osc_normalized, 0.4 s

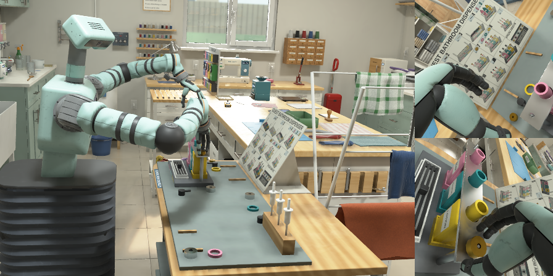R 501 -15 152, 0 0 -100, 51 86 0, 42, tips 13 12 105, 20 66 105, 5 66 106. L 497 259 275, 0 0 -100, -94 34 0, 61, tips 13 -3 105, 20 -76 106, 6 -76 105. Base. Camera 198 -1735 631, 18 95 -24, 98 -17 5

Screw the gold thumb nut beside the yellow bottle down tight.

[-0.002, -0.003, -0.003, 0.000, 0.001, 0.021, 0.34, 0.001, 0.025, 0.000, 0.000, -0.034, 0.000, 0.000, -0.039, 0.000, 0.000, 0.000, 0.000, 0.000, 0.000, 0.000, -0.51, 0.000, 0.000, 0.000, 0.000, 0.000, 0.000, 0.000, 0.000, 0.000, 0.000, 0.000, 0.000]
